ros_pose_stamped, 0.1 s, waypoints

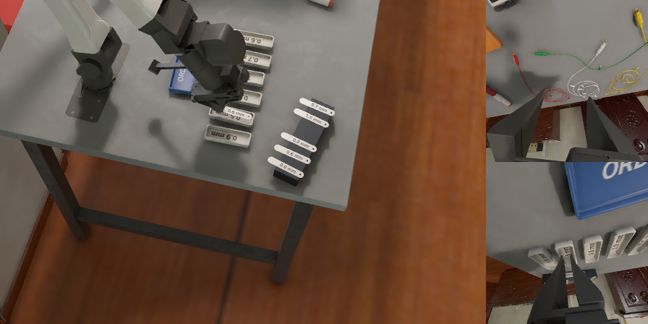R 318 -306 29, 51 1 -86, -1 100 1, 12. L 331 307 107, 42 -5 -91, 39 91 14, 75. Camera 484 -938 1138, -7 43 -90, 96 27 5
right_pose: {position: {x: 0.3179, y: -0.3064, z: 0.0291}, orientation: {x: -0.003, y: 0.964, z: 0.006, w: 0.265}}
right_gripper: {position: 0.0121}
left_pose: {position: {x: 0.3309, y: 0.3066, z: 0.1070}, orientation: {x: 0.212, y: 0.953, z: 0.023, w: 0.216}}
left_gripper: {position: 0.0750}

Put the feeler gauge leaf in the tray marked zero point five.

right_pose: {position: {x: 0.3173, y: -0.3064, z: 0.0275}, orientation: {x: -0.006, y: 0.965, z: 0.006, w: 0.261}}
right_gripper: {position: 0.0102}
